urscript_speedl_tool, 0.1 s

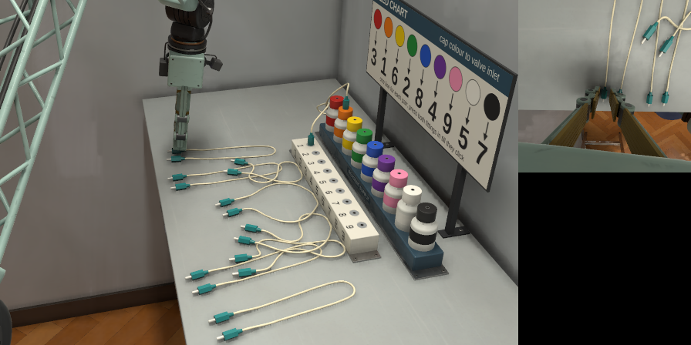R -206 736 1322, -14 99 -2, 11 -1 -99, 26. Base. Camera 1630, 0 54 84, 100 1 0

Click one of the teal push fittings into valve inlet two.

speedl(in_tool([0.012, -0.004, 0.050, 0.00, 0.00, 0.00]), a=5)
rq_move(217)
set_base([0.000, 0.000, 0.00])
